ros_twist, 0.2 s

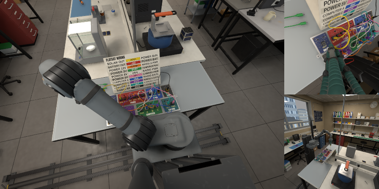R 407 358 1058, 19 -40 -90, 36 -82 44, 16. Base. Camera 2 157 1709, 46 -8 -89, -17 -98 0

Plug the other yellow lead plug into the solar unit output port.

twist: {linear: {x: 0.001, y: -0.034, z: -0.164}, angular: {x: -0.33, y: -0.14, z: 0.02}}
gripper: {position: 0.009}
cmd_vel: {linear: {x: 0.000, y: 0.000}, angular: {z: 0.00}}
